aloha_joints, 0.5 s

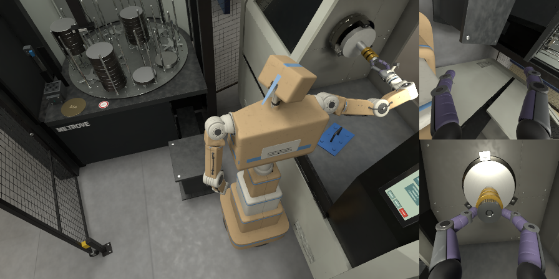R joints -34 67 83 43 -70 36 125, 301 -778 1347, 100 -1 0, -1 -99 -16, 41, tips 0 -29 146, 0 29 146. L joints -28 14 -37 52 31 27 -123, 146 266 776, 79 -12 -60, 59 40 70, 126, tips 0 75 146, 0 -74 147. Torso joints 720. Base. Camera -732 431 2433, 57 -9 -82, -24 -97 -6
[-0.494, 0.240, -0.643, 0.904, 0.545, 0.466, -2.139, 1.00, 0.000, 0.075, 0.146, 0.000, -0.074, 0.147, -0.585, 1.169, 1.448, 0.758, -1.230, 0.628, 2.187, 0.33, 0.000, -0.029, 0.146, 0.000, 0.029, 0.146, 0.720, 0.000, 0.000, 0.000]

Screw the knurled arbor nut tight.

[-0.494, 0.240, -0.642, 0.902, 0.544, 0.467, -2.139, 1.00, 0.000, 0.075, 0.146, 0.000, -0.074, 0.147, -0.704, 1.129, 1.413, 0.889, -1.049, 0.707, 1.720, 0.42, 0.000, -0.036, 0.146, 0.000, 0.035, 0.146, 0.720, 0.000, 0.000, 0.000]
